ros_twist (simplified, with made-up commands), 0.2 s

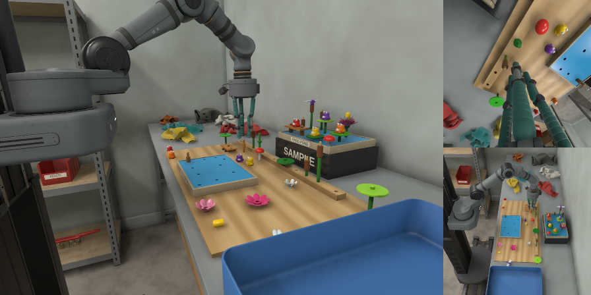R 580 236 81, -1 -1 -100, -20 -98 2, 28. Base. Camera 220 -595 279, 30 92 -26, 95 -32 -5

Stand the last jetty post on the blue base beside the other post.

twist: {linear: {x: 0.003, y: -0.001, z: -0.007}, angular: {x: 0.00, y: 0.00, z: 0.00}}
gripper: {position: 0.028}
cmd_vel: {linear: {x: 0.000, y: 0.000}, angular: {z: 0.00}}
